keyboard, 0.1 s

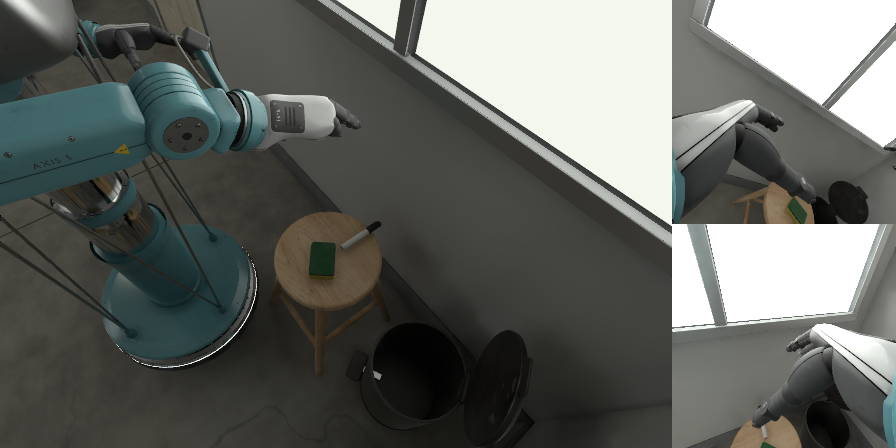R -25 355 398, 12 77 63, 99 -11 -5, 72, tips 15 -12 123, 16 106 124, 6 43 74. L -324 413 639, 77 24 -59, -60 -6 -80, 96, tips 15 12 123, 21 -106 124, 4 -106 125. Camera 1292, 1 84 54, 100 -1 0

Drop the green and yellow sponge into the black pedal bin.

R> f1 x1 L> f1
